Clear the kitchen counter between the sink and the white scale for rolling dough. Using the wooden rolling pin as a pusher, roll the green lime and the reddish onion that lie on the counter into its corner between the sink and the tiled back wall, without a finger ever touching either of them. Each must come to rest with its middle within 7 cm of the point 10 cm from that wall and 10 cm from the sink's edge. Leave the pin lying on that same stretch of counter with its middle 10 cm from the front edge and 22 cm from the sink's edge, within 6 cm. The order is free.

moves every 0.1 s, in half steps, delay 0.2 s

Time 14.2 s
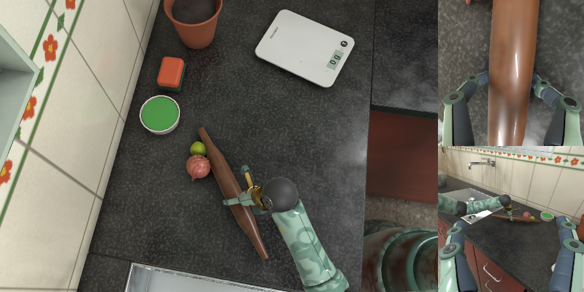C569 R613640338409507459458483589083t500450596i500549597e674694344 L502716300454587517583536542034t500522596i500477596e555694240

L475496494508470490500
L482498496506478493500
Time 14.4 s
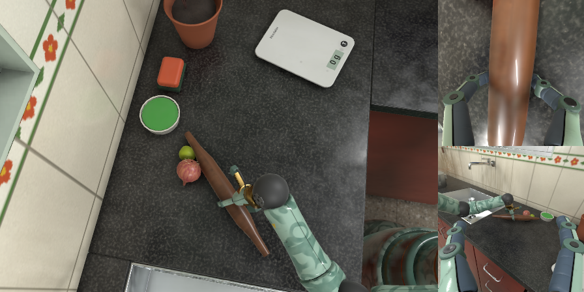C569 R613640338409507459458483589083t500450596i500549597e674694344 L499716300457589514579530553034t500522596i500477596e554694244

L489498495503486495500
hold
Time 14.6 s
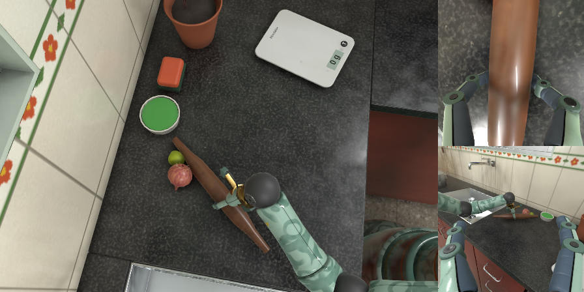C569 R613640338409507459458483589083t500450596i500549597e674694344 L496716300458590512574526562034t500522596i500477596e553693247

hold
L502496498
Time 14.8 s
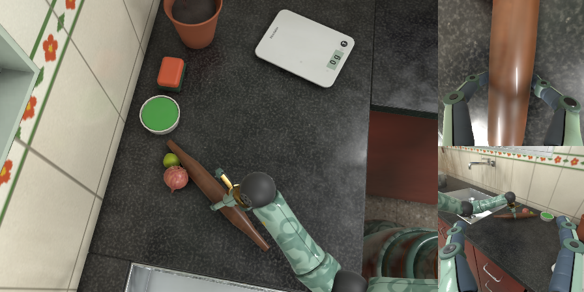C569 R613640338409507459458483589083t500450596i500549597e674694344 L495716300460591512572524565034t500522596i500477596e553692248

hold
L502496500502498500500
L503496505502496498500
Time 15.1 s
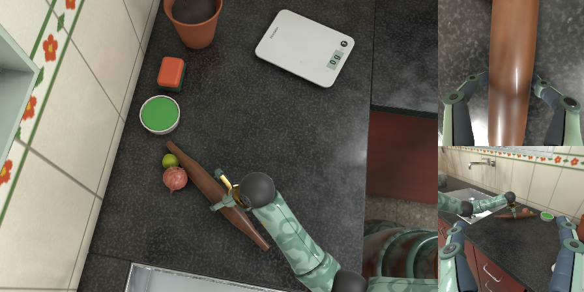C569 R613640338409507459458483589083t500450596i500549597e674694344 L495716299460591512572524565034t500522596i500477596e553692248

L504496511505492497500
L501496515507488495500
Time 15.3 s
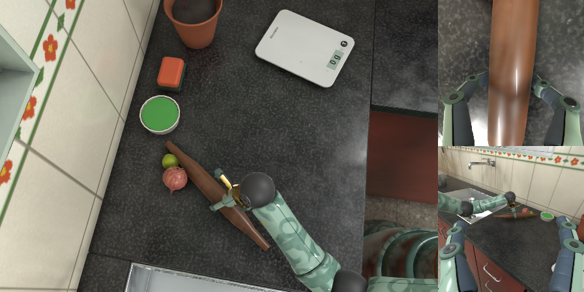C569 R613640338409507459458483589083t500450596i500549597e674694344 L495716300460591512572523566034t500522596i500477596e553692248

L497496514508486494500
L489496502506488493500
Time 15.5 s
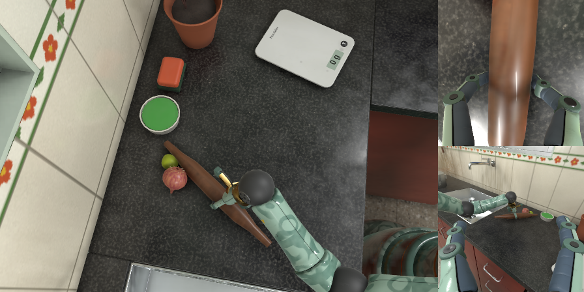C569 R613640338409507459458483589083t500450596i500549597e674694344 L495715301461591512570521569034t500522596i500477596e553692250

L484498490503488497500
L482498482502488498500
